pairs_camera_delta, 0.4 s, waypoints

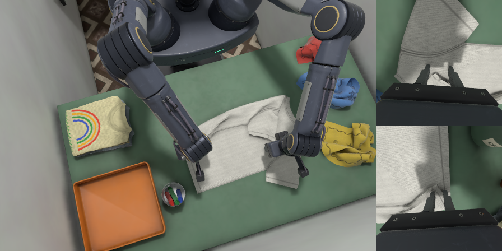R 12 83 969, -4 11 99, -96 28 -7, 20. L 304 75 971, -4 11 99, -96 28 -7, 45. Base. Camera 984, 0 -25 -97

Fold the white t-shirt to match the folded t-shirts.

R: position x=+9 y=+15 z=-63 rotation rx=-8.2 ry=+2.5 rz=-0.6 | L: position x=+7 y=+7 z=-61 rotation rx=-8.3 ry=+2.5 rz=-0.7 | base forward=+0 left=+0 turn_left=+0.0
